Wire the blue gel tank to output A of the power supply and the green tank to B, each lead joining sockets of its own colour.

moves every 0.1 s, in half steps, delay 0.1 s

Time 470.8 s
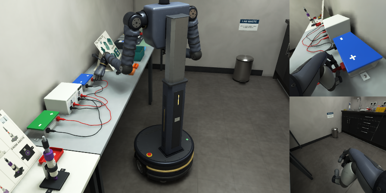C530 R547697790478579557593499538013t517527606i517567607m506543574r490540566l478539559e599669706 L395715688466594507519500598003t517466605i518441608m507455562r490457555l478458550e463670645

Lt500508501i499492499m500501505r500502504l501502504
Lt500506501m500501506r500501503l500501503
Lt500503500i499496500m500500507r500502506l501502505
Lm500500506
L500498498t500499500m500500505r500500503l500500502
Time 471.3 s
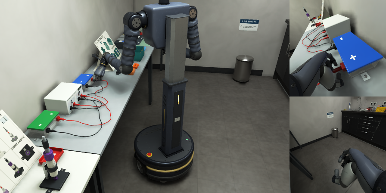C530 R547697790478579557593499538013t517527606i517567607m506543574r490540566l478539559e599669706 L395716687466594506519500598014t517473606i517433607m507456570r490459561l478460555e463670645

L506488499r500500502l500500502
L515476496503502505500r500500502
L529464492508508511500m500500501r500500502l501500502
L543454484511512520500r500500502l501500502
L554442474516514527500r500500502
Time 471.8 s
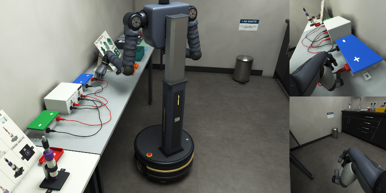C530 R547697790478579557593499538013t517527606i517567607m506543574r490540566l478539559e599669706 L399710686462592511522497597013t517472606i517433608m507456574r490459564l478461558e467670641

L561434469522518532500e558484395
L562428465523520534500e555472387
L556428466524518532500e550462392
L545432470521514523500e539460413
L533442479514510516500e527468439
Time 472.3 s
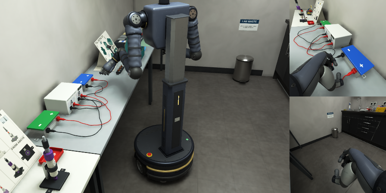C530 R547697790478579557593499538013t517527606i517567607m506543574r490540566l478539559e599669706 L414689678442572537541486590012t517472606i517433608m507456574r490460566l479461559e483663611

L520458489507506509500e515482470
L510476498e503494490
L502490500
hold
L500500500
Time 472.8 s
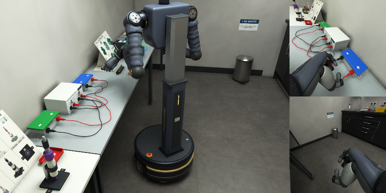C530 R547697790478579557593499538013t517527606i517567607m506543574r490540566l478539559e599669706 L417683677440569541544485589012t517472606i517433608m507456574r490460566l479461559e485661607

hold
hold
hold
hold
hold
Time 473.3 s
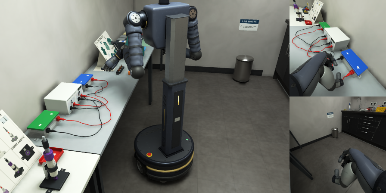C530 R547697790478579557593499538013t517527606i517567607m506543574r490540566l478539559e599669706 L417683677440569541543486589012t517472606i517433608m507456574r490460566l479461559e485661607

hold
hold
hold
hold
hold
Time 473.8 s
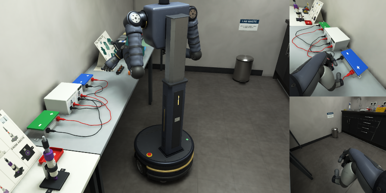C530 R547697790478579557593499538013t517527606i517567607m506543574r490540566l478539559e599669706 L417683677440569541543486589012t517472606i517433608m507456574r490460566l479461559e485661607

done
